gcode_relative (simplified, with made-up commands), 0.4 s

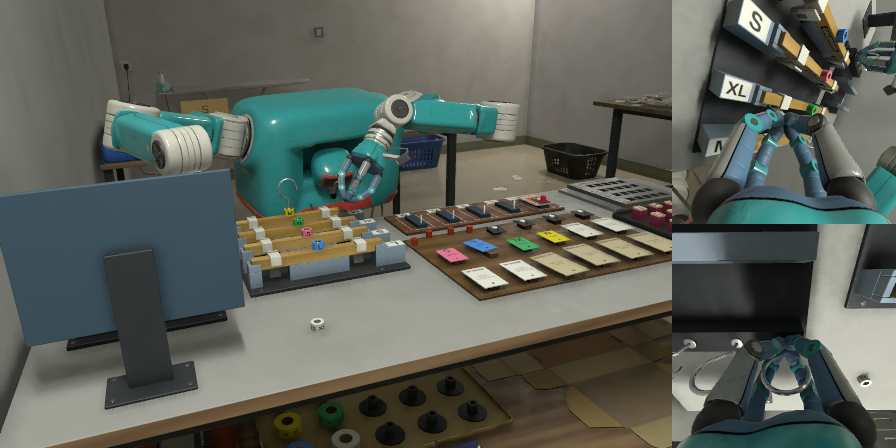R 553 -490 875, 0 0 -100, 83 56 0, 1, tips 0 -6 124, 7 0 124, 0 9 124, -7 0 124. L 396 -124 917, 21 -68 -71, 82 -27 50, 2, tips 0 8 123, 7 0 122, 0 -7 123, -7 0 123. Base. Camera 1358 -677 1241, -83 45 -33, 49 87 -4

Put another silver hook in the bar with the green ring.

T1 G91 G1 X-0.8 Y0.2 Z10.8 A0.0 B0.0 C0.0 S0.0
T1 M100 (thumb) 0.0 7.8 -5.4
T1 M100 (index) -11.1 0.0 -8.9
T1 M100 (middle) 0.0 -11.8 -8.5
T1 M100 (ring) 12.4 0.0 -9.1
T2 G91 G1 X0.0 Y0.0 Z0.0 A0.0 B0.0 C0.0 S0.0
